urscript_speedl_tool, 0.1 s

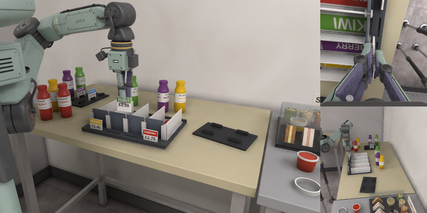R -114 244 757, 0 100 1, -31 1 -95, 3. Base. Camera 1241, 0 34 94, 100 -1 0

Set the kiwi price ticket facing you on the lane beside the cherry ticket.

speedl(in_tool([0.050, 0.030, 0.171, 0.01, 0.00, 0.19]), a=5)
rq_move(255)
set_base([0.000, 0.000, 0.00])
